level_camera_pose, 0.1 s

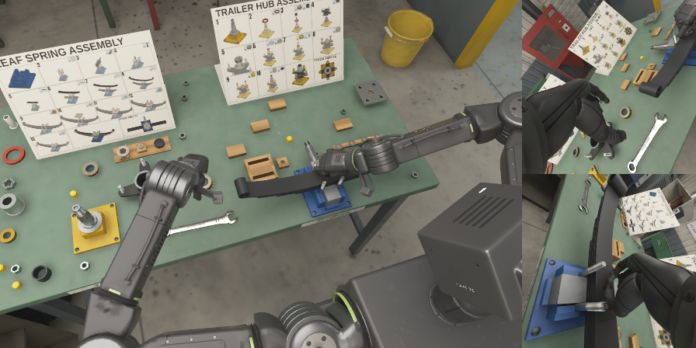R 212 900 498, 6 98 18, -96 1 28, 2, tips 12 29 91, 16 50 93, 5 38 53, -9 36 47, -18 35 42. L -111 755 392, 0 100 0, -14 0 -99, 38, tips 13 -5 104, 12 -74 105, 6 -37 62, -8 -34 55, -18 -33 50. Base. Camera 988, 3 88 48, 100 -3 0
R553725374506598518404501528002t500500500i500500500m500500500r500500500l500500500 L472689348500600500486500401038t500500500i500500500m500500500r500500500l500500500 B500500500

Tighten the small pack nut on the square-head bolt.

R554726375506598518404500529000t502503499i501496498r500499500 Li501499500m500500499r500500499
